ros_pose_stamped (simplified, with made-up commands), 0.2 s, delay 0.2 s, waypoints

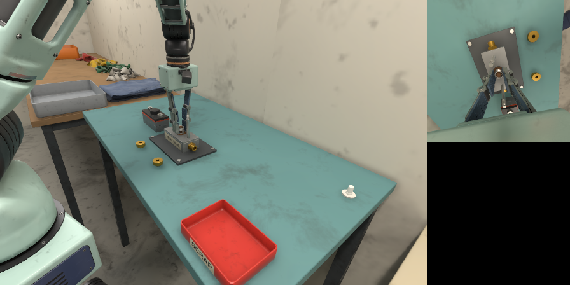R 499 64 922, 0 0 -100, -94 33 0, 21. Base. Camera -9 -376 1220, 75 46 -47, 54 -84 3
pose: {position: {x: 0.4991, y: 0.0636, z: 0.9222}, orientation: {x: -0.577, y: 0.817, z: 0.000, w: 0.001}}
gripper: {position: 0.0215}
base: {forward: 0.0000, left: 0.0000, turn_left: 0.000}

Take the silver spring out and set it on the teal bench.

pose: {position: {x: 0.4992, y: 0.0640, z: 0.9219}, orientation: {x: -0.574, y: 0.819, z: -0.001, w: 0.001}}
gripper: {position: 0.0160}
base: {forward: -0.0004, left: 0.0000, turn_left: 0.000}
